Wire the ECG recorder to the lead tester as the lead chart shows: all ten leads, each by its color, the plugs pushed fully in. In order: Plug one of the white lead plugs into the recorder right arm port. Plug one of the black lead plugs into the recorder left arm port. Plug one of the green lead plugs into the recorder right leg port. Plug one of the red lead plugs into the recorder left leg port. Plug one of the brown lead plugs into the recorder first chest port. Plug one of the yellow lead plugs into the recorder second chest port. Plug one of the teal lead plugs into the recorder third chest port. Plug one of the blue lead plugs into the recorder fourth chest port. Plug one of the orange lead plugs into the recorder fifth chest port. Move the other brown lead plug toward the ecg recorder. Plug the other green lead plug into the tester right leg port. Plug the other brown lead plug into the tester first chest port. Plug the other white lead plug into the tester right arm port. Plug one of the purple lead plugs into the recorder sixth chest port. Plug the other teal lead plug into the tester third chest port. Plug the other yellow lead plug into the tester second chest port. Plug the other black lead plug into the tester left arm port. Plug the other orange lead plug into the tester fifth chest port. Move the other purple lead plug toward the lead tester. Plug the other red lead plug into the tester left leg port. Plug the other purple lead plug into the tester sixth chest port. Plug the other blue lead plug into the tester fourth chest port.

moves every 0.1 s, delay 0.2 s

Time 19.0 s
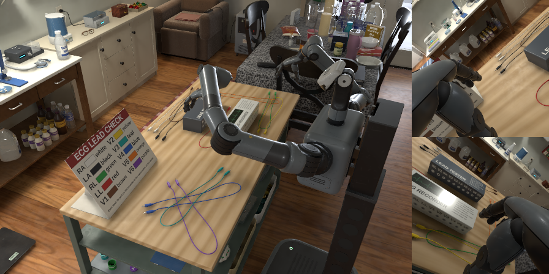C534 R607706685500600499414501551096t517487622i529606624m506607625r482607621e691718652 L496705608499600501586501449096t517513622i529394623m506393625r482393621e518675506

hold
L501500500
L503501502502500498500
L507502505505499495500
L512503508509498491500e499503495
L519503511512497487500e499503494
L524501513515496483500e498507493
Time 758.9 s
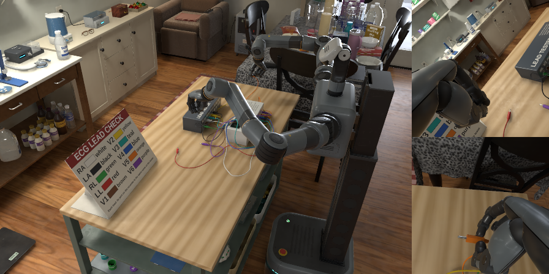C534 R572738758458591497575537555000t518533607i525554609m506545563r486542556e657677721 L492704606487598515564520426000t515460622i524451624m506449625r487449621e556683503

hold
hold
R489500488499498501500 L501504515
R476500476497496502500 L502509531
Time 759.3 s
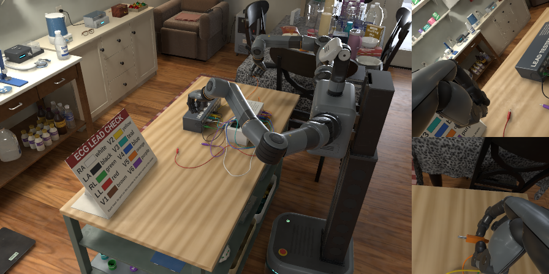C534 R572738758458591497575537556000t518533607i525554609m506545563r486542556e657677721 L492704606487598515564520426000t515460622i524451624m506449625r487449621e557683503

R466502466496495502500 L501515546500501501500
R460503460496494502500 L501520555501502501500
R457503457496493503500 L503522559502503502500
R456504455495493503500 L504522559502503502500e481512544
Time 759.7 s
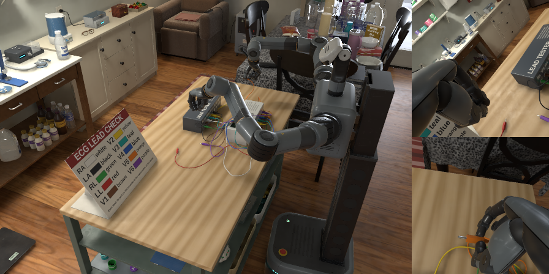C534 R561738746456589490570541558000t518533607i525554609m506545563r486542556e652678723 L493709621487598515563520425000t515460622i524451624m506449625r487449621e550686511

R456507454495493502500 L504522560502504502500e484512547
R457509455495493502500t501508497m500500501 L503522560503504502500e488513547
R458514457496494502500t502510496i500491494e461511495 L503524561503504502500
R462519461497495502500t502511495i499490493 L503525559502503502500
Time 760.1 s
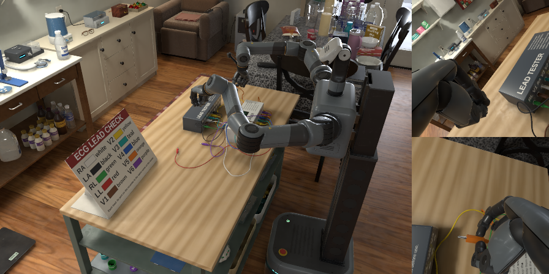C534 R541741726455587479562547562000t518533607i525554609m506545563r486542556e637683724 L494718647486597518559523423000t515460622i524451624m506449625r487449621e541691531

R471523470497496502500t503513494i499488492 L505526559503503502500
R482526481498497502500t503514493i499487491 L506529557503503502500
R492517491t504516493i499485490 L506531555502503502500
Rt504513494i499487491 L506532550502503502500
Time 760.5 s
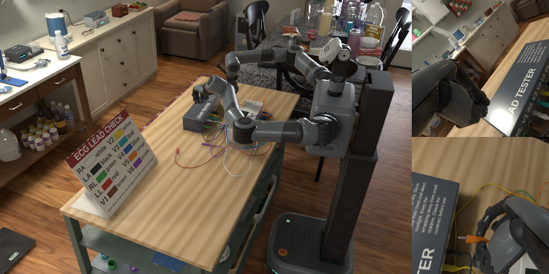C534 R527750710455585472557551564000t517534607i525554609m506545563r486542556e621689721 L495730673486597522555526420000t515460622i524451624m506449625r487449621e539697553

R501500500499500500500t503512495i499488492 L507531539502502502500
Rt503507497i500492495m500501499r500501499 L506527526502501502500
R500499499500500500500t503506498i500493496 L503516513502501501500
L500506504
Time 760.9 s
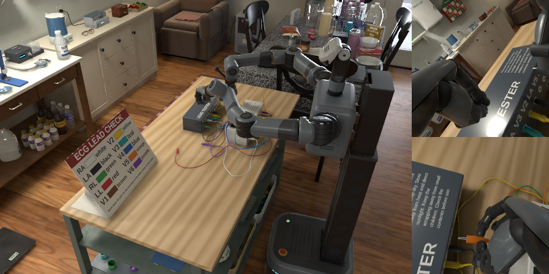C534 R526753709455584471556552564000t517535607i525554609m506545563r486542556e619691720 L498742691485596523551528419000t515460622i524451625m506449625r487449621e544705573

Rr500500501
hold
hold
hold
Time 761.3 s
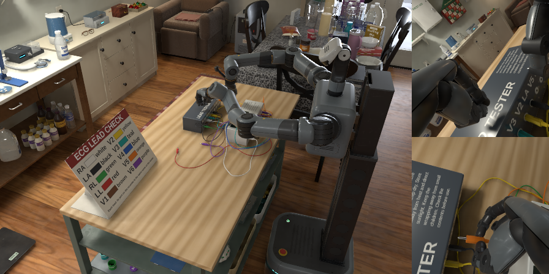C534 R526753709455584471556552564000t517534608i525555609m506546563r486543556e619691720 L498746695485596525551529419000t515460622i524451625m506449625r487449621e546708577

hold
hold
R501499500
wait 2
R500500500
R500505500 L500503500
R500513500 L500509502
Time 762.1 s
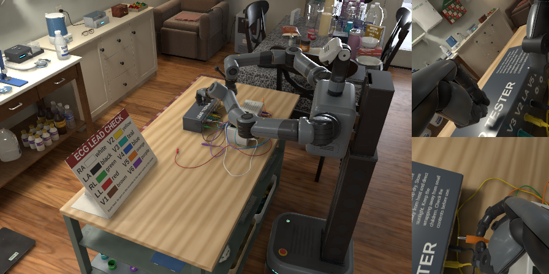C534 R526752709455584471556552564000t517534608i525555609m506546563r486543557e619691720 L498746695485596525551530419000t515460622i524451625m506449625r487449621e546708576

R499518501500501501500 L500513503499500500500
R499519501501501501500 L500513502e502501504
R500518501 L500511499
R500516501 L501509498
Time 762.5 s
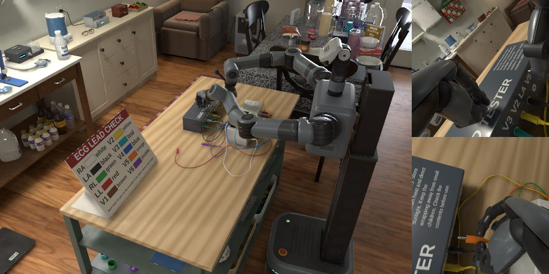C534 R525758709454584472556553564000t517534608i525555609m506546563r486543557e619692720 L498750696485596524551529419000t515460622i524450625m506449625r487449621e547709578

R499514501500501501500 L501510498t501495498i500501499m500502499
R498514501 L500511500t502486494i499507496m500506497
R497514501500500501500 L500511500t503478489i499513493m500509495
R497512502 L499511500t504477489i499513493
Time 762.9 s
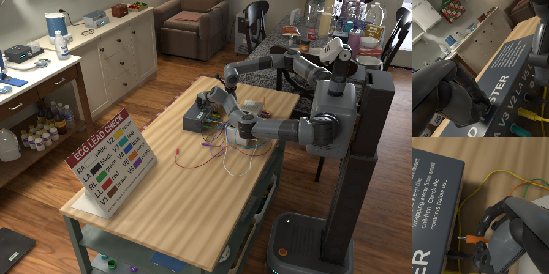C534 R525765710453584473556553564000t517534608i525555609m506546563r486543557e618695720 L499752695484595525550530419000t515457620i524450625m506448625r487449621e547710578

R497509503501501501500
R497506502 Lt505479490
R496504501500500500500
R495503502 Lt505479490i499514493
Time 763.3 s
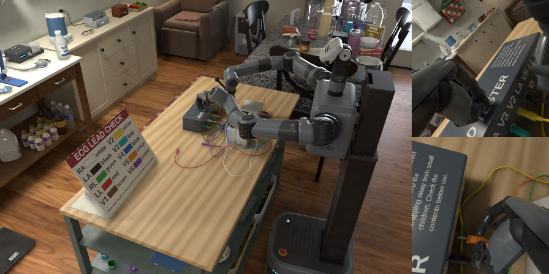C534 R524769710451583474556553564000t517534608i525555609m506546563r486543557e617697720 L499752695484595525550530419000t514454620i524451624m506448624r487449621e547710578

R495502502
R494501503 Lt506479490
Lt506478491i499515493
L499510500
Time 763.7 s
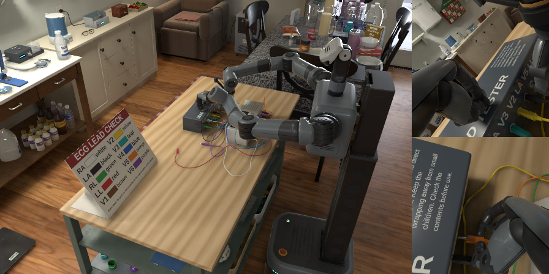C534 R523770711451583473556553564000t517534608i525555609m506546563r486543557e616698720 L499752695484595525550530419000t514454620i524451624m506448624r487449621e547710578

R497500501t503508496i500491494m500499501
Rt503510495i499490493 Lt506479490
Rt503512494i499489492
Rt504514493i499487490
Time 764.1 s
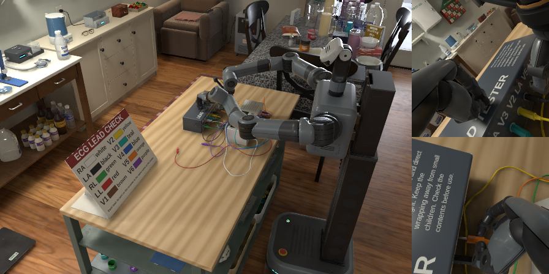C534 R523769711452583474556553564000t517534607i525555609m506545563r486543557e616698719 L499752695483595525550530419000t514452621i524449625m506447625r487449621e547710578

R500501500t504515492i499485489
R504501499
R508500498499500499500t504514494i499487491
R510498497t503509496i499491494m500500499r500500499
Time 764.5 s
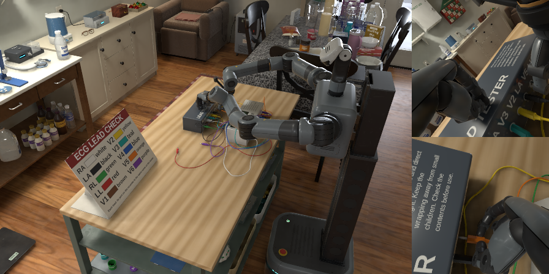C534 R523769710451583474556553564000t517534607i525554609m506545563r486543557e616698719 L499752695484595525550530419000t514452621i524449625m506447625r487449621e547710578

R513495495t503506498i500493496
R515493495
R510495497
Rt502507497m500500501
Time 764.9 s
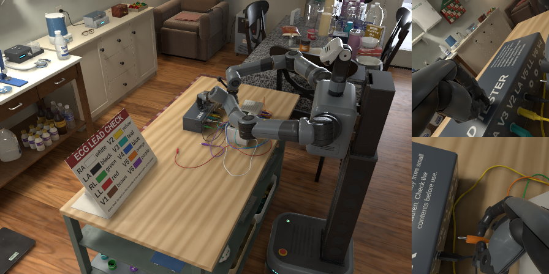C534 R529767708452583473556553564000t517534607i525555609m506545563r486543556e620696721 L499752695484595525550530419000t514452621i524449625m506447625r487449621e547710577

hold
R498502501
hold
hold
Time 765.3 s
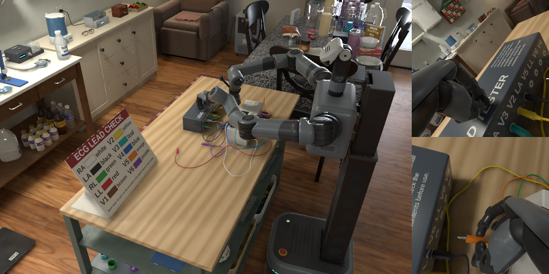C534 R531766708452583473556553564000t517534608i525555609m506545563r486543556e623695722 L499752695484595525550530419000t514452621i524449625m506447625r487449621e547710578

R498502502
R497503503
hold
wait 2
R494506502
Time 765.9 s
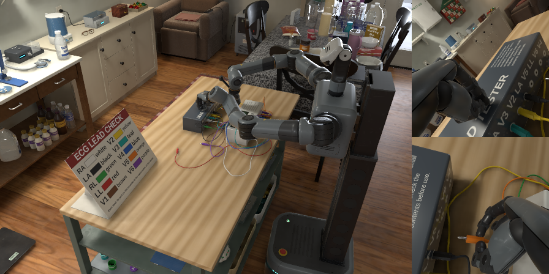C534 R530767708452583473556553564000t517534608i525555609m506545563r486543556e622695722 L499752695484595525550530419000t514452621i524449625m506447625r487449621e547710578

R490510504501500501500
R490511505501499501500
R491509504501499501500
R491507504502500501500
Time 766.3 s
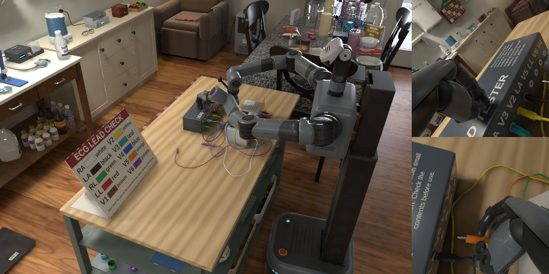C534 R528769709451583474555553564000t517534608i525555609m506545563r486543556e621696721 L499752695484595525550530419000t514452621i524449625m506447625r487449621e547710578

R491505504501500501500
R492503504
R494503503
R495502502
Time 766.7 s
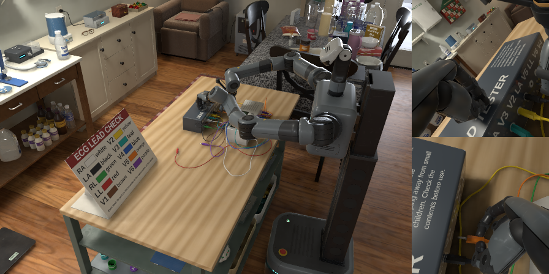C534 R525771710450583475554553565000t517534608i525555609m506545563r486543556e618698720 L499752695484595525550530419000t514452621i524449625m506447625r487449621e547710578

R495502503
R494502503
R494502503
hold
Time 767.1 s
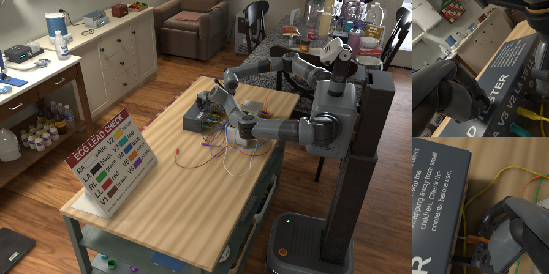C534 R523771711450583475554553565000t517534608i525555609m506545563r486543556e617698720 L499752695484595525550530419000t514452621i524449625m506447625r487449621e547710578

hold
R498501501
hold
hold
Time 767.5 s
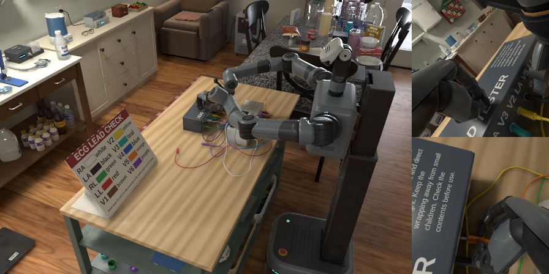C534 R522771711450583475554553565000t517534608i525555609m506545563r486543556e616699719 L499752695484595525550530419000t514452621i524449625m506447625r487449621e547710578

R496501501500499501500 L499512500
R494501501 L499514500
R493501502t503508496i500492494r500500501 L499515500
R491501502t503509496i499490493 L499516500499500498500
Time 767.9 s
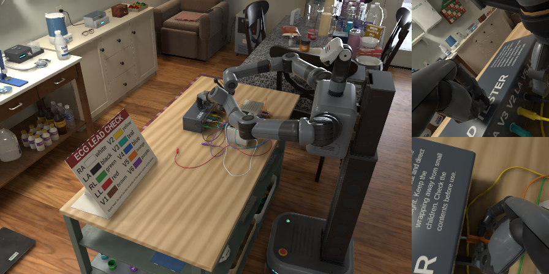C534 R522771711450582474553553566000t517534607i525555609m506545563r486543556e616699719 L499752695483595525550530419000t514452621i524449625m506447625r487449621e547710577

R489501503t503511495i499488492
R489501503t503512494i499487491
R488501504t504514494i499486490 L499516501
R488501504t506515493i499484489
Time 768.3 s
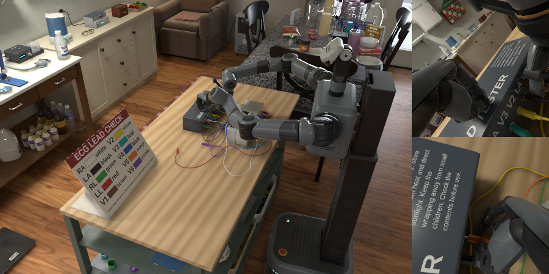C534 R520771712450583474553553566000t516535607i525555608m506545563r486543557e615699719 L499752695483595526550531419000t514452621i524449625m506447624r487449621e547711577

R487501504 L499516501
R487501504t506514493i499485490
Rt506514493
R488501503 L499516501
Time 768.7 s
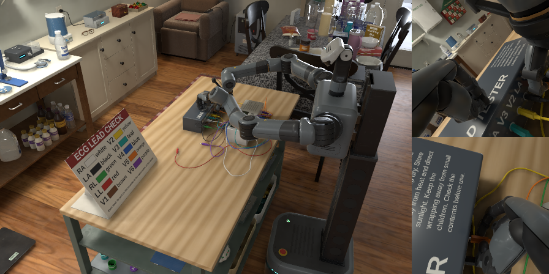C534 R519771712450583474554553566000t513536606i525555608m506545563r486543557e613700718 L499752695483595526550531419000t514452621i524449625m506446625r487449621e547711577

hold
hold
R492501501500499500500
R495501500
R498500499
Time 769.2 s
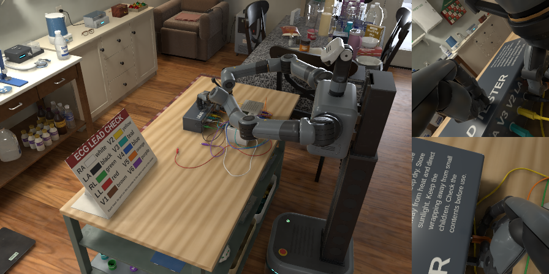C534 R519771712450583475554553566000t512537605i525555608m506545563r486543557e613700718 L499752695483595526550531419000t514452621i524449625m506446625r487449621e547711577

R499500498
R496500499
R494500500 L498516500
R491500501
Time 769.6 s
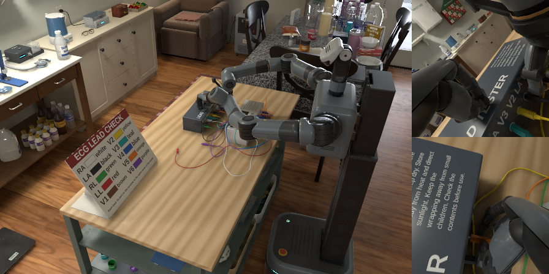C534 R519770712450583475553553566000t514536606i525555609m506545563r486543557e614699718 L499752695483595526550531419000t514452621i524449625m506447624r487449621e547711577

R489501502
R488500503
R488500503
hold
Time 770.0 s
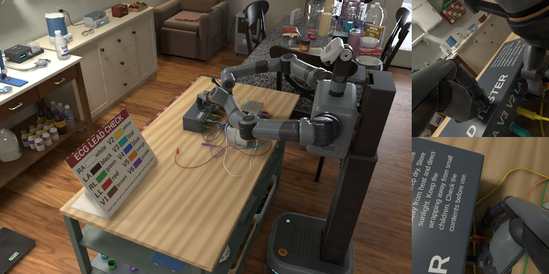C534 R519771712450583474554552566000t513537605i525555609m506545563r486543557e613700718 L499752695483595526550531419000t514452621i524449625m506447624r487449621e547711577

hold
R492501501
hold
R493501501t505510495i499488492
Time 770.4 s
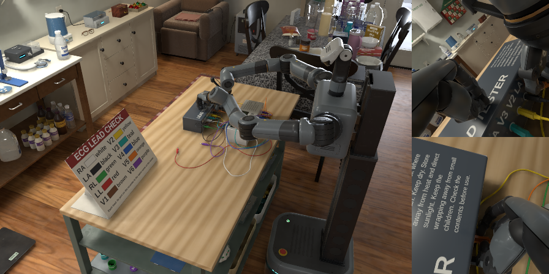C534 R518770713450583475554553566000t513537605i525555609m506545563r486543557e612700718 L499752695483595526550531419000t514452621i524449625m506447624r487449621e547711577

R496501499t502503499i500495498
R499501498t500499500i500501500
R501502498t500498500i500501500
Rt500498500i500501500 L499515500
R500503499t500498500i500501500 L499506500499500499500
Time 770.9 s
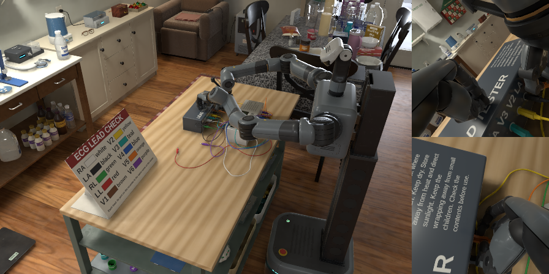C534 R518770712450583475553553566000t513536606i525557609m506545563r486543557e613699718 L499752695483595526550531419000t514452621i524449625m506447624r487449621e547711577

Rt500494500i500506499m500500502r500499501 L499495499500500500500
Rt502492501i501509499m500499506r500499505 L498484494
R501497500t503494501m500500506 L498474488500499500500
R504483503501502500500t503498501i500503500m500500506r500499505 L498466477
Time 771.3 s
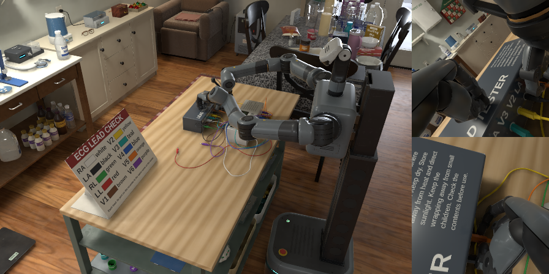C534 R518771712450583474553553566003t513533606i525559609m506545564r486543557e613699718 L499752695483595525550530419000t514452621i524449625m506446625r487449621e546710576

R506468507501506499500t502500501m500500506r500499505 L497461467499498499500e487478468
R508454506503514497500t502500501r500499504 L496460458498498499500
R511448503504523494500r500499503 L496464453498498499500
R523454503505529492500m500500501r500499502 L495469449498497498500t505483491i499515493m500510495
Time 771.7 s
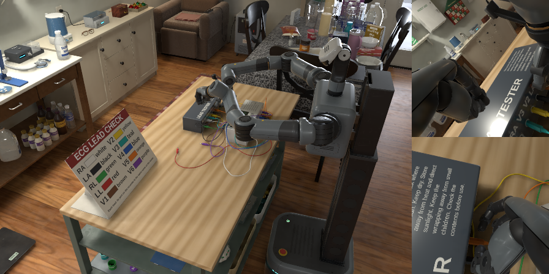C534 R520764714449583477556552564011t516528607i526566609m506544572r487541563e615696719 L498738686483595525552530420000t514452621i524449625m506447625r487449621e542704566

R536467505505531492500 L496473446498497498500t504491495i499510496m500507497
R544479507504532491500 L497475445497497498500t503498498i500505498m500505498e501483452
R547487508502533490500 L497477445497497498500t501505501i500501500m500502499e505483453
R547493509501533490500 L496478444498497498500t501505501e509485453
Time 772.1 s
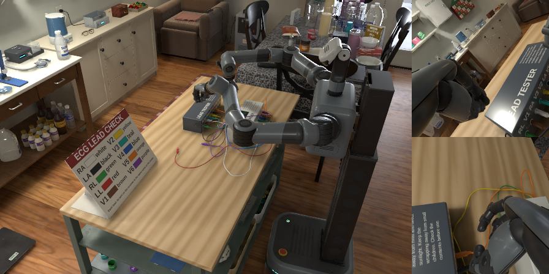C534 R529745716453588502581542540011t517527607i526566609m506544575r487540567e616688719 L496724664483596522555528421000t514453621i524449625m506447625r487449621e539697546

R547496509500532489500e516497504 L496481443498497498500i500501500e512486455
R547496509499532489500e519491504 L496480443498497498500m500501500e516485456
R549496510498532490500e523491505 L497480443498497498500
R552498511496532491500 L497481445498497498500
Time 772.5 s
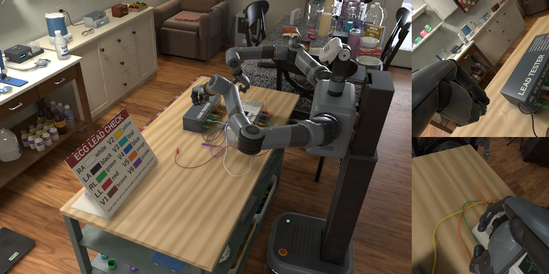C534 R550741721473594522596529497011t517527608i526566609m506544575r487540567e622685721 L495714640484597519559525424000t515457621i524448625m506448625r487449621e543691526

R555500513495532491500 L496483448498497498500
R559500514495530491500 L496486456498498498500m500501499
R561500514495525493500 L497490466
R563500514497515496500 L498495481
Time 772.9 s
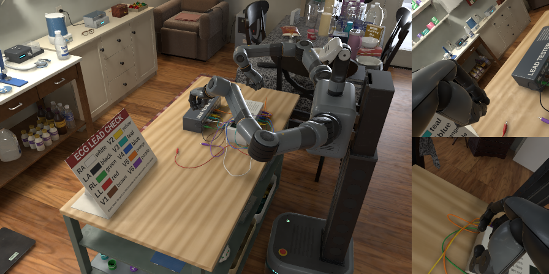C534 R573739725497597525586515452011t517527608i526566609m506544575r487540567e635683723 L493706616485598516563522426000t515458621i524449625m506448626r487449621e552685509

R565501514 L499498493
R564501514499501499500
R563501514
R564502513
